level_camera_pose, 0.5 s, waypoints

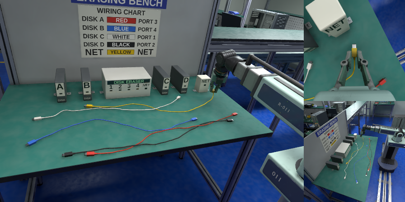R 395 495 1041, 7 92 39, 99 -1 -17, 14. Base. Camera 1364, 5 50 86, 100 -10 0
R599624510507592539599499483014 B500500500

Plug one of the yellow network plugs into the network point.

R597624515491592538597499523000
